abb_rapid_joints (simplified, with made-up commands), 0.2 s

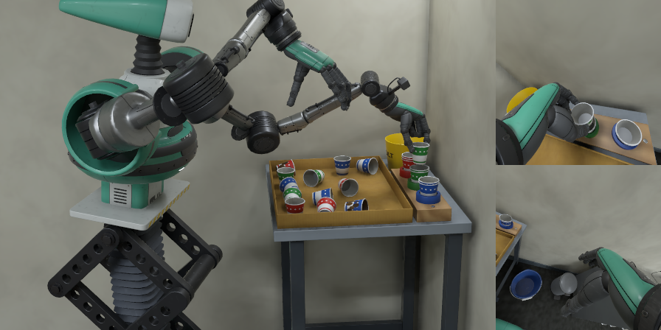R joints 121 28 -77 110 -98 100 -100, 431 -6 387, 0 0 -100, 100 0 0, 96, tips 15 -12 123, 21 106 124, 4 106 125, -13 107 122, -28 104 102. L joints 38 39 1 86 23 -79 53, 617 468 155, 29 -24 -93, -63 -78 1, 25, tips 15 -18 125, 15 -72 126, 6 -44 68, -10 -41 60, -22 -40 55. Torso joints 252. Base. Camera 719 -1469 748, -28 91 -32, 96 28 -4
T_ROB_R: MoveAbsJ [120.6,28.3,-76.9,109.7,-98.5,100.1,-100.5], v10, fine, tool0;
T_ROB_R: g_MoveTo 96.0;
T_ROB_R: Set_thumb [14.9,-12.0,123.1];
T_ROB_R: Set_index [21.1,105.6,124.2];
T_ROB_R: Set_middle [3.9,106.3,125.3];
T_ROB_R: Set_ring [-12.6,106.7,121.6];
T_ROB_R: Set_little [-28.2,104.4,102.2];
T_ROB_L: MoveAbsJ [38.4,39.2,0.6,85.8,23.4,-79.4,52.8], v10, fine, tool0;
T_ROB_L: g_MoveTo 24.9;
T_ROB_L: Set_thumb [15.0,-18.0,124.5];
T_ROB_L: Set_index [15.3,-72.3,125.8];
T_ROB_L: Set_middle [6.4,-43.5,68.2];
T_ROB_L: Set_ring [-9.9,-41.3,60.3];
T_ROB_L: Set_little [-21.7,-39.9,54.8];
Set_torso [251.7];
Set_base [0.0,0.0,0.0];

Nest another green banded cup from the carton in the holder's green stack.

T_ROB_L: MoveAbsJ [38.2,39.0,0.6,85.2,23.3,-78.6,52.7], v30, fine, tool0;
T_ROB_L: g_MoveTo 22.7;
T_ROB_L: Set_thumb [14.9,-19.0,124.5];
T_ROB_L: Set_index [15.5,-71.0,125.6];
T_ROB_L: Set_middle [6.4,-43.5,70.2];
T_ROB_L: Set_ring [-9.9,-40.4,63.3];
T_ROB_L: Set_little [-20.7,-39.9,56.8];
Set_base [-0.1,-0.2,0.0];
